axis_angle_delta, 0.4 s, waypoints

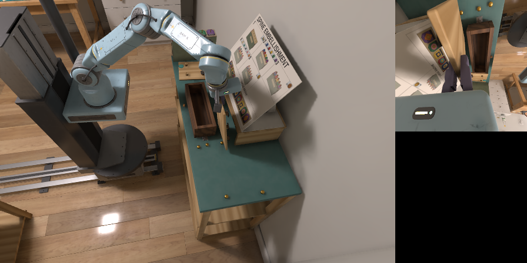R 608 -311 1064, 18 2 -98, -98 -9 -18, 7. Base. Camera 459 -832 1670, 8 55 -83, 99 -9 4

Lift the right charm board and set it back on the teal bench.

position: 0.5 -6.2 -0.2; rotation: 0.21 -0.98 0.01 2.6; gripper: 0.0
base: 0.0 0.0 0.0
